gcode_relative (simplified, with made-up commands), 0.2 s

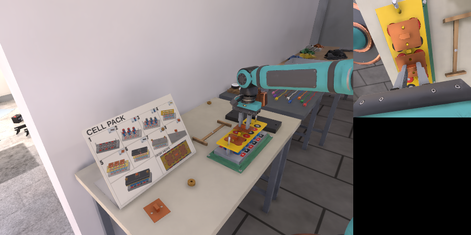R 554 -94 123, 0 1 -100, 99 15 0, 23. Base. Camera 93 638 605, 71 -53 -46, -62 -78 -5

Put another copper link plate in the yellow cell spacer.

G91 G1 X-0.4 Y-0.6 Z-6.2 A0.0 B0.0 C0.0 S0.4
